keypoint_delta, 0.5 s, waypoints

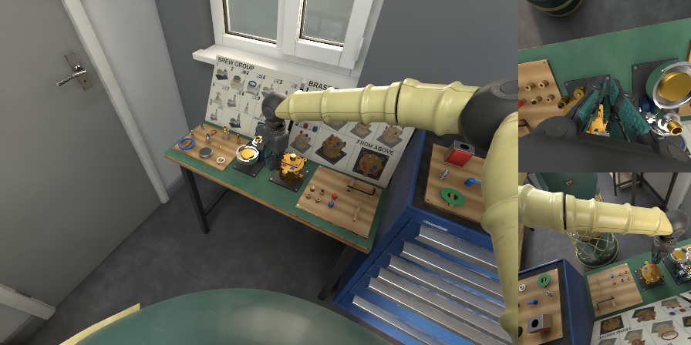R 51 633 618, 0 100 -1, -56 1 83, 8. Camera 1473, 0 74 67, 100 0 0

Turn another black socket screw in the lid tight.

R499501521474501505524500494
